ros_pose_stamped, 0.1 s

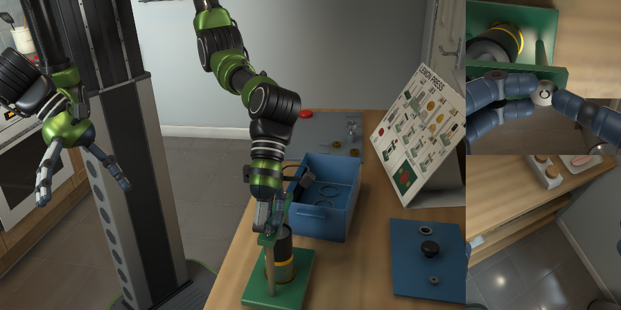R 455 -357 333, 67 -24 -71, 1 -95 32, 126, tips 0 -75 146, 12 74 147, -12 74 147. L 644 -112 191, 2 -5 -100, 46 -89 5, 11, tips 0 15 128, 12 -13 131, -12 -14 131. Base. Camera 1102 -579 707, -67 58 -47, 69 72 -9
right_pose: {position: {x: 0.4552, y: -0.3565, z: 0.3329}, orientation: {x: 0.922, y: 0.061, z: 0.351, w: 0.151}}
right_gripper: {position: 0.1261}
right_thumb: {thumb_x: 0.0000, thumb_y: -0.0749, thumb_z: 0.1456}
right_index: {index_x: 0.0115, index_y: 0.0737, index_z: 0.1467}
right_middle: {middle_x: -0.0115, middle_y: 0.0737, middle_z: 0.1467}
left_pose: {position: {x: 0.6443, y: -0.1124, z: 0.1912}, orientation: {x: 0.971, y: 0.236, z: 0.002, w: 0.025}}
left_gripper: {position: 0.0112}
left_thumb: {thumb_x: 0.0000, thumb_y: 0.0151, thumb_z: 0.1281}
left_index: {index_x: 0.0115, index_y: -0.0125, index_z: 0.1307}
left_middle: {middle_x: -0.0115, middle_y: -0.0139, middle_z: 0.1312}
base: {forward: 0.0000, left: 0.0000, turn_left: 0.000}

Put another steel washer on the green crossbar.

right_pose: {position: {x: 0.4550, y: -0.3565, z: 0.3330}, orientation: {x: 0.922, y: 0.061, z: 0.351, w: 0.151}}
right_index: {index_x: 0.0115, index_y: 0.0736, index_z: 0.1468}
right_middle: {middle_x: -0.0115, middle_y: 0.0736, middle_z: 0.1468}
left_pose: {position: {x: 0.6442, y: -0.1120, z: 0.1817}, orientation: {x: 0.971, y: 0.236, z: 0.003, w: 0.025}}
left_gripper: {position: 0.0000}
left_thumb: {thumb_x: 0.0000, thumb_y: 0.0116, thumb_z: 0.1263}
left_index: {index_x: 0.0115, index_y: -0.0111, index_z: 0.1301}
left_middle: {middle_x: -0.0115, middle_y: -0.0110, middle_z: 0.1296}
base: {forward: -0.0001, left: 0.0000, turn_left: 0.000}
